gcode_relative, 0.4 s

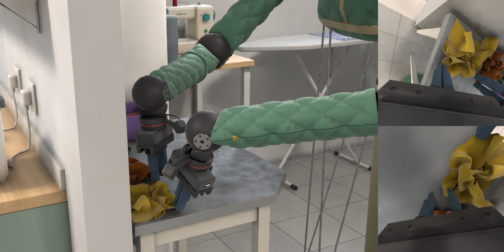R 755 198 42, -6 5 -100, 65 76 0, 32. L 741 345 27, 20 -36 -91, 31 -86 41, 2. Base. Camera 1019 1442 560, -25 -92 -30, -96 27 -2

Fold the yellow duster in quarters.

T1 G91 G1 X-2.3 Y-1.8 Z-17.3 A-0.2 B-0.2 C0.1 S32.0
T2 G91 G1 X0.0 Y0.0 Z0.0 A0.0 B0.0 C0.0 S1.3
